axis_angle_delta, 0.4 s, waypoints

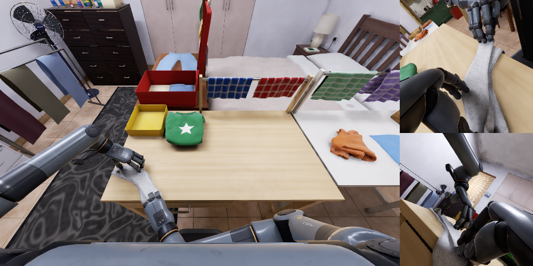R 268 193 808, 56 40 -73, 62 38 68, 0, tips 15 39 124, 24 50 125, 6 51 126, -13 48 121. L 416 328 802, -5 0 -100, 9 100 -1, 77, tips 17 0 124, 28 -94 125, 6 -94 124, -17 -94 121. Base. Head 0 50. Camera 127 0 1400, 64 0 -77, 0 -100 0

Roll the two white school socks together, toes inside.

right position: 0.8 0.0 0.0; rotation: -0.06 0.98 -0.19 0.5; gripper: 0.1; thumb: 0.6 3.7 -1.9; index: -0.2 -2.1 -1.1; middle: 0.0 -1.2 -0.7; ring: 0.0 0.0 0.0
left position: 0.8 0.0 0.0; rotation: 0.82 0.27 -0.51 0.9; gripper: 7.6; thumb: 0.0 -0.1 -0.1; index: 0.0 0.0 0.0; middle: 0.0 0.1 0.0; ring: 0.0 0.2 0.0
base: 0.0 0.1 0.0
head: 0.4 -0.1
